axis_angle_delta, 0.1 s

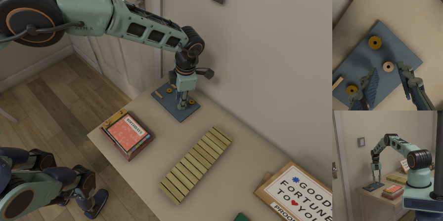R 474 -497 56, -1 0 -100, -86 -51 1, 37. Base. Camera 56 -579 676, 49 17 -86, 35 -94 2

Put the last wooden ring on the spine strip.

position: -0.2 0.0 -1.6; rotation: 0.05 0.03 -1.00 0.5
base: 0.0 0.0 0.0
